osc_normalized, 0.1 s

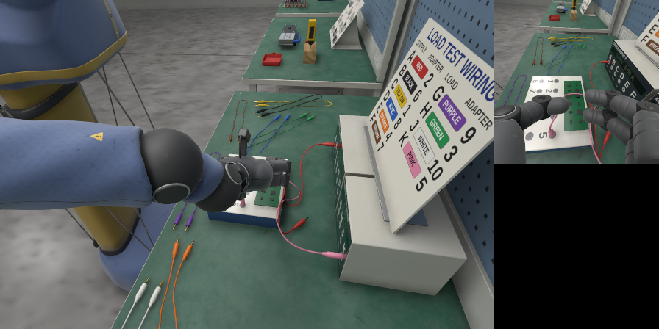R 640 -412 992, 26 80 -54, 95 -30 2, 20, tips 0 -22 159, 15 20 160, -15 20 160. Base. Camera 640 -906 1416, -5 76 -65, 100 2 -5

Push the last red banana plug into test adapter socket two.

[0.022, 0.005, 0.000, -0.023, 0.001, 0.085, 0.73, 0.000, 0.000, 0.000, 0.000, 0.000, 0.000, 0.000, 0.000, 0.000, 0.000, 0.000, 0.000]
